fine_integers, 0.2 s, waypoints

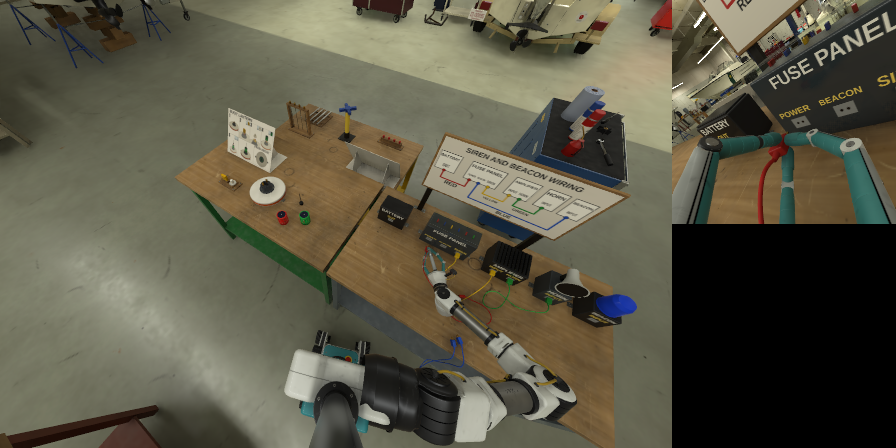R 637 -342 82, 96 16 -22, -12 -46 -88, 7, tips 0 -10 199, 6 3 198, -8 10 199. Base. Camera 42 4 1123, 52 13 -84, 22 -97 -1
63661,-34224,8199,-17773,9132,-12811,666,0,-953,19882,623,342,19765,-754,1003,19916,0,0,0

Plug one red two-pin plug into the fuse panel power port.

67484,-34563,5933,-16987,10793,-12205,1759,0,1111,19090,-1506,-914,18743,1543,-858,18725,-9,-3,-1
